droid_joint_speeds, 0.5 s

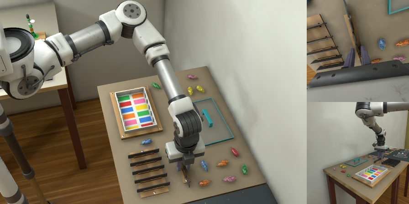R joints -20 95 111 109 93 69 9, 634 -245 26, 1 0 -100, 99 -13 1, 19. Torso joints 642. Base. Camera 303 -786 1071, 25 60 -76, 93 -38 0

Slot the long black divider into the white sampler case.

[-0.01, 0.02, -0.02, 0.01, -0.02, 0.01, 0.00, 1.00, 0.000, 0.000, 0.000, 0.000]
